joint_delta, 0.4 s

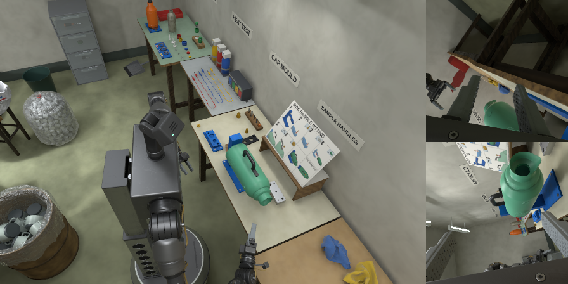R joints 3 47 -25 107 -29 28 -55, 442 -186 238, 36 93 0, 0 0 -100, 110. L joints -17 69 -71 99 26 31 48, 183 328 44, 47 -78 -42, 71 62 -34, 44. Torso joints 842. Base. Camera 145 -686 1505, 12 64 -76, 99 -15 3

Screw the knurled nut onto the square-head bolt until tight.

L504569503436410505607500 B500500500
